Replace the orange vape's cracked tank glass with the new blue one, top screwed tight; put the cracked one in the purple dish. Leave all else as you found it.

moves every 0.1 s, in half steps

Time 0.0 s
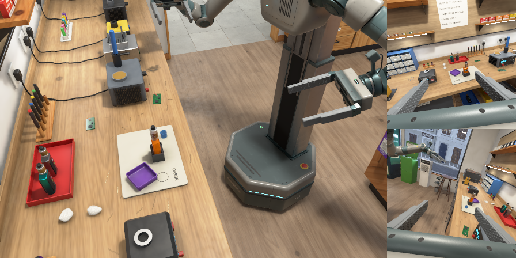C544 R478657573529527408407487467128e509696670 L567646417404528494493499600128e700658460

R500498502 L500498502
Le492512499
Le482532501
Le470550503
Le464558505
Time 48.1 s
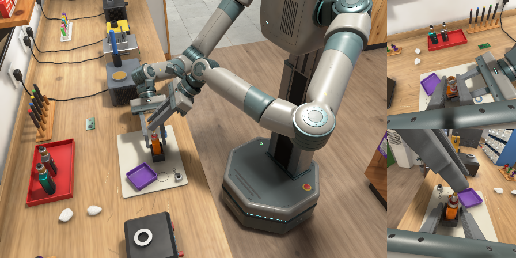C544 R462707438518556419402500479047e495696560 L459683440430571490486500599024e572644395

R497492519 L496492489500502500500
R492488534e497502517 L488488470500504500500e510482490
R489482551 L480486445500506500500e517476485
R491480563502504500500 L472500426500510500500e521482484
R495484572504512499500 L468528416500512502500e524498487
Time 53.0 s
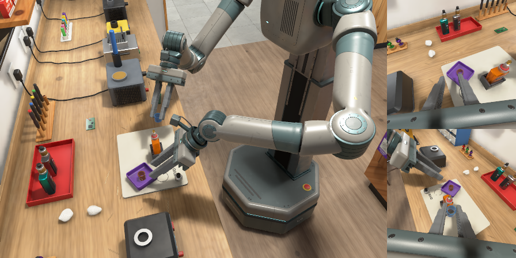C544 R463685450475571434407500536024e493692558 L462699405429571501501500600036e593643386

R485476430
R491502441
R495508460
R497506482
R499502496
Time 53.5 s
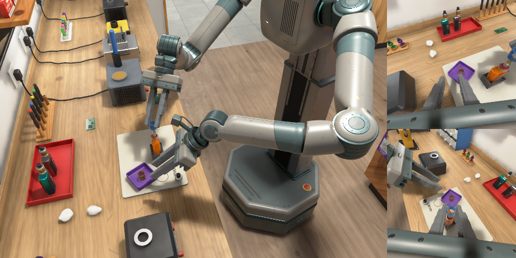C544 R460683438475571434407500536024e489686550 L463698404429571501502500600036e594642386

hold
hold
hold
R500506502
R501516504
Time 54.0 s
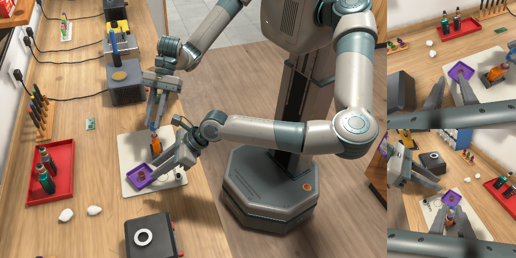C544 R460684438475571434407500536024e490686550 L463698404429571501502500600036e594642386

R501526504
R501530504
R501530504
R501526504
R501522504
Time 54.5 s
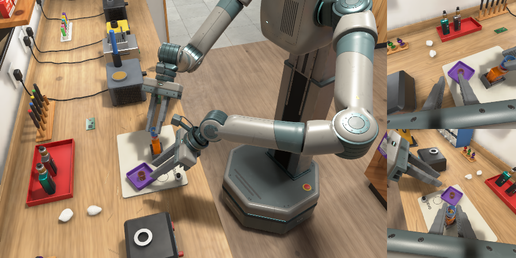C544 R460691438475571434407500536024e491689553 L463698404429571501502500600036e594642386

R500516502
R500512502
R500510502
R501514504
R500516502
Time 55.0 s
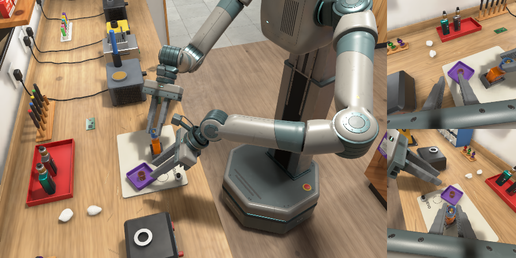C544 R460692438475570433407500536024e492690554 L463698404429571501502500600036e594642386

R500518502
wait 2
R500508502
R500502502
R500496502
R500490502502502500500
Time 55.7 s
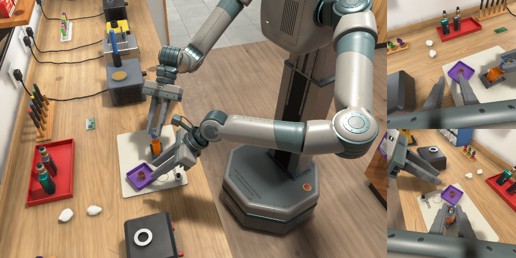C544 R460693438475570434407500535024e492690554 L463698404430571501502500600036e594642386

hold
hold
hold
hold
hold
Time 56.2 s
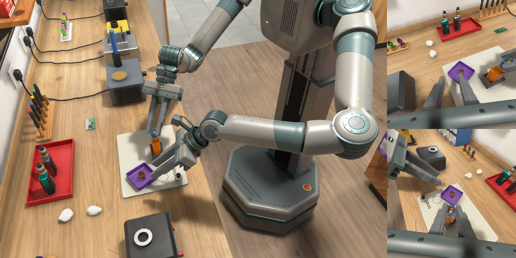C544 R460692438474571434407500536024e492690553 L463698404429571501502500600036e594642386

hold
R501500504
R501504504500500500520
hold
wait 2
R503498504
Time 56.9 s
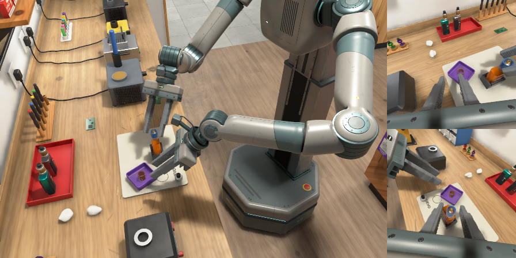C544 R460693438474571434407500536044e492690553 L463698404429571501502500600036e594642386

R504490509 L503500506499498496500
R508480519 L507502507501496492500
R511468537 L514508510503492483500
R514460554 L522514510503490473500
R511464579e490510545 L527518513504488467500
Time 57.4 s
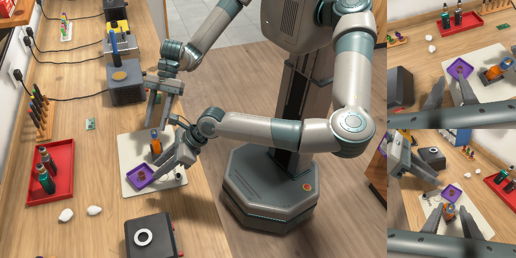C544 R462688443474571434407500536044e491690556 L465700405436577500498498600036e591641387

R504476601e490516567 L529518515505486460503
R498490610e492520579 L533520516505484458500
R497496604 L533518516505484458500
R496498580 L536520518505484458500
R498498555 L535518516505484458500
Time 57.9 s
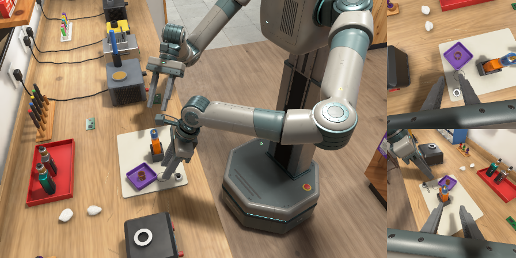C544 R462685465474571434407500536044e489694572 L472705408462593497485497599039e580637389

R499498529 L537518515505484458500
L535518516507486458500
L533516516505486462500
L529512515504488465500
L525508512503490473500
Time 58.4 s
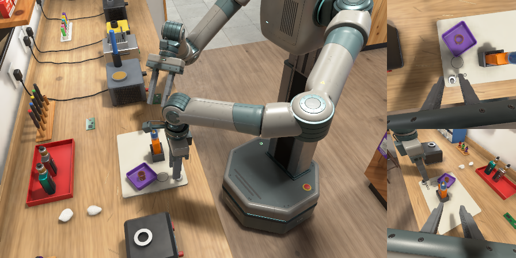C544 R461685468474571434407500536044e488694575 L479709411492600499474499596039e568635395

L516504509503494481500
L509502506
hold
hold
hold
L504508499
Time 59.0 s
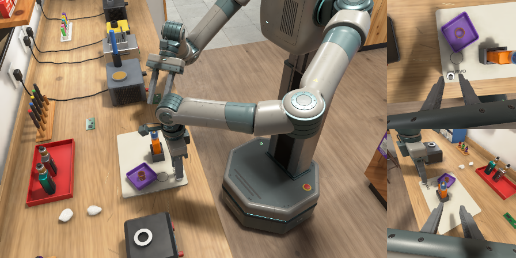C544 R461685468474571434407500536044e488694575 L481710412500600500471500596039e565634397

L504518497
L504530497
L502534500
L502534502
L502528502
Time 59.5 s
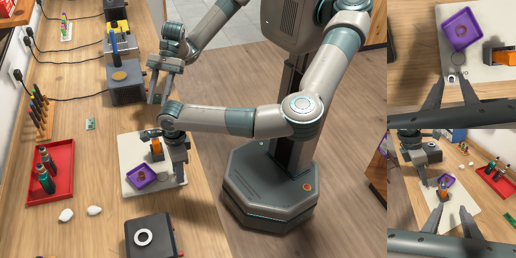C544 R461685468474571434407500536044e488694575 L481716411500600500471500596039e565638397

L502518502
hold
hold
L500496502500498500476
hold
